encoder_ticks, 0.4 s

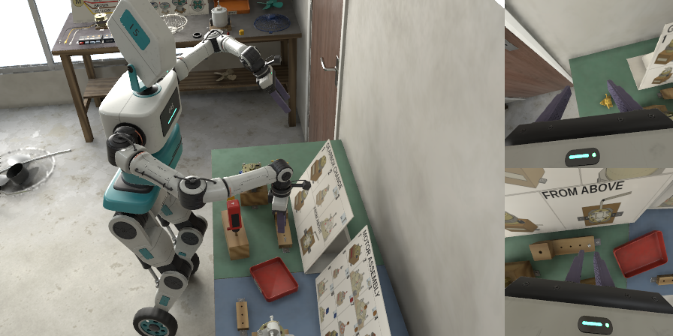R joints 82 29 -86 66 -96 87 37, 578 -208 96, 0 0 -100, 0 -100 0, 24. L joints 102 66 -87 117 -108 84 60, 524 318 279, 53 8 -85, 16 -99 0, 90. Torso joints 349. Base. Camera 777 -1526 1456, -17 76 -63, 98 18 -4
2979,2377,1065,2801,953,3035,2472,24,3204,2799,1056,3379,823,2998,2733,90,349,0,0,2048

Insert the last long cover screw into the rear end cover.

2954,2349,1058,2740,942,3004,2442,24,3204,2799,1056,3380,823,2999,2734,90,349,0,0,2048
